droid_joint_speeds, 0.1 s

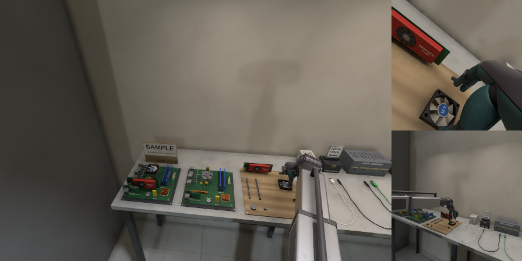R joints 26 88 193 13 -53 -21, 767 -294 53, 0 1 -100, 99 -16 0, 71, tips 15 4 122, 24 90 122, 7 91 123, -9 32 78, -18 32 70. Torso joints 635. Base. Camera 44 171 782, 85 1 -52, 2 -100 0

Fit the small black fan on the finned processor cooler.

[0.00, -0.04, 0.006, 0.01, 0.04, -0.01, 0.23, 0.000, 0.000, 0.000, 0.000, 0.000, 0.000, 0.000, 0.000, 0.000, 0.000, 0.000, 0.000, 0.000, 0.000, 0.000, 0.000, 0.000, 0.000, 0.00]
